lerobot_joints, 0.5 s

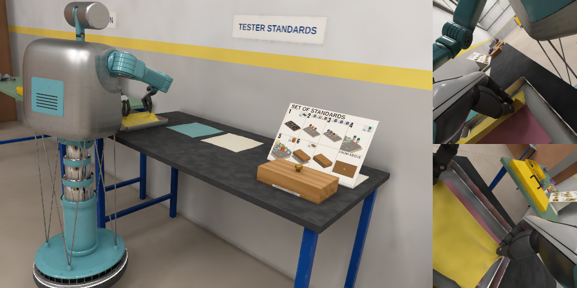R joints 75 9 -72 55 76 -66 -39, 585 -35 75, 6 -22 -97, 23 95 -20, 0, tips 16 41 125, 17 55 125, 2 47 125. L joints 64 33 -76 98 101 -55 -53, 390 12 77, -5 -20 -98, 22 95 -20, 0, tips 15 -37 125, 22 -49 125, 2 -48 126. Torso joints 350. Base. Camera -1222 -1170 548, 89 33 -30, 37 -93 8
{"right_j1.pos": 74.9, "right_j2.pos": 9.5, "right_j3.pos": -72.0, "right_j4.pos": 54.9, "right_j5.pos": 76.1, "right_j6.pos": -65.6, "right_j7.pos": -39.4, "right_grip.pos": 0, "right_thumb_x.pos": 16.0, "right_thumb_y.pos": 41.4, "right_thumb_z.pos": 124.7, "right_index_x.pos": 16.8, "right_index_y.pos": 54.7, "right_index_z.pos": 125.3, "right_middle_x.pos": 2.3, "right_middle_y.pos": 46.8, "right_middle_z.pos": 124.8, "left_j1.pos": 63.8, "left_j2.pos": 32.7, "left_j3.pos": -76.5, "left_j4.pos": 98.0, "left_j5.pos": 100.7, "left_j6.pos": -55.0, "left_j7.pos": -53.3, "left_grip.pos": 0, "left_thumb_x.pos": 15.4, "left_thumb_y.pos": -36.9, "left_thumb_z.pos": 125.1, "left_index_x.pos": 22.0, "left_index_y.pos": -48.7, "left_index_z.pos": 125.2, "left_middle_x.pos": 1.9, "left_middle_y.pos": -48.1, "left_middle_z.pos": 125.9, "t1.pos": 349.5, "forward.pos": 0.0, "left.pos": 0.0, "turn_left.pos": 0.0}

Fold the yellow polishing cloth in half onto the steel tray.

{"right_j1.pos": 74.9, "right_j2.pos": 1.1, "right_j3.pos": -72.1, "right_j4.pos": 42.7, "right_j5.pos": 75.5, "right_j6.pos": -62.9, "right_j7.pos": -43.5, "right_grip.pos": 0, "right_thumb_x.pos": 18.0, "right_thumb_y.pos": 68.1, "right_thumb_z.pos": 112.4, "right_index_x.pos": 19.3, "right_index_y.pos": 37.8, "right_index_z.pos": 117.7, "right_middle_x.pos": 5.0, "right_middle_y.pos": 40.1, "right_middle_z.pos": 120.1, "left_j1.pos": 62.0, "left_j2.pos": 35.9, "left_j3.pos": -76.2, "left_j4.pos": 95.5, "left_j5.pos": 104.0, "left_j6.pos": -55.6, "left_j7.pos": -60.4, "left_grip.pos": 1, "left_thumb_x.pos": 17.9, "left_thumb_y.pos": -66.1, "left_thumb_z.pos": 112.1, "left_index_x.pos": 18.5, "left_index_y.pos": -31.0, "left_index_z.pos": 116.4, "left_middle_x.pos": 4.5, "left_middle_y.pos": -38.6, "left_middle_z.pos": 120.6, "t1.pos": 349.0, "forward.pos": 0.0, "left.pos": 0.0, "turn_left.pos": 0.0}
